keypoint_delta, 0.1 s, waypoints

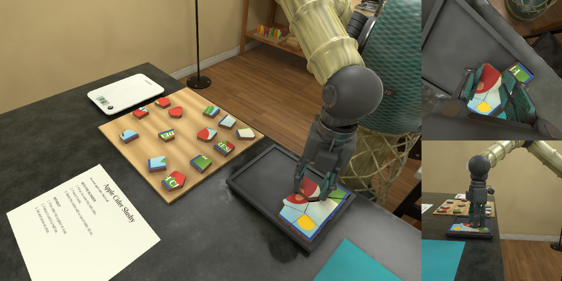R 227 458 358, 0 100 -1, 91 0 -41, 44. Camera 505, 0 68 73, 100 0 0

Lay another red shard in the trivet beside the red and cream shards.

R500504500504500498496500502
